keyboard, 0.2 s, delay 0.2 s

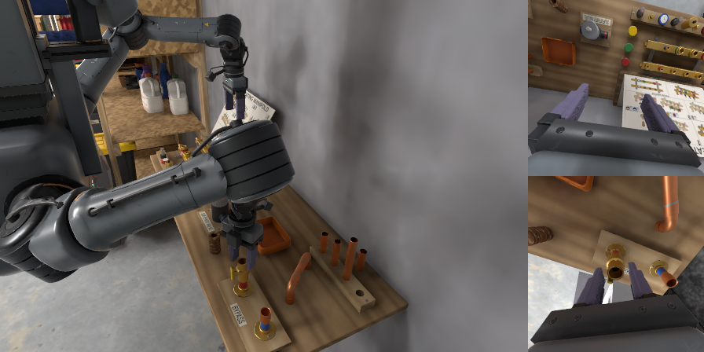R -46 639 636, -1 100 -1, 84 0 -54, 44. L -96 403 1113, 0 100 0, -43 0 90, 94. Base. Camera 767, 1 51 86, 100 -2 0

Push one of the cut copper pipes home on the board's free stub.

R> d39 r10 w13 i1 e11 l1
